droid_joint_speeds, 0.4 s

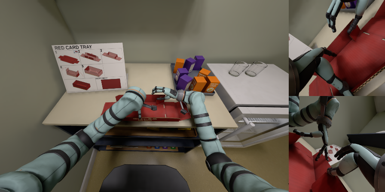R joints 28 14 -2 96 114 -76 -42, 507 -59 85, 23 75 -62, 18 59 78, 39, tips 14 14 104, 18 65 105, 3 65 105. L joints 45 13 -37 116 70 -148 113, 444 29 48, -9 0 -100, -100 0 9, 81, tips 14 32 88, 18 -90 104, 3 -136 75. Torso joints 234. Base. Head 1 42. Camera 146 1 505, 65 1 -76, 2 -100 0

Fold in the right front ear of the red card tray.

[-0.32, 0.30, 0.08, 0.53, 0.31, -0.10, 0.24, 0.52, -0.002, -0.002, 0.000, 0.000, 0.000, 0.000, 0.000, 0.000, 0.000, 0.00, 0.00, 0.00, 0.00, 0.00, 0.00, 0.00, 0.00, 0.000, 0.000, 0.000, 0.000, 0.000, 0.000, 0.000, 0.000, 0.000, 0.000, 0.000, 0.000, 0.000, 0.00, 0.00]
